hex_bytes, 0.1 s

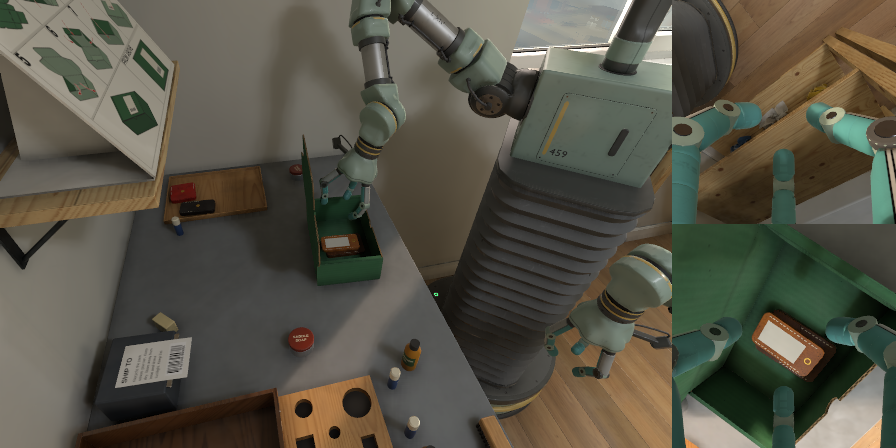R 27 579 713, -33 94 -4, 93 33 14, 70, tips 0 -43 146, 37 22 147, -37 21 147. L 468 663 360, -7 100 -2, 11 -2 -99, 39, tips 0 28 147, 24 -14 146, -24 -14 147. Base. Camera 696, 2 67 74, 100 -2 0

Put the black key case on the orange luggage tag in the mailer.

9267EE79D77180781380E800800800800800800800800800800800800800800800B80800800800800800800800800800800800800
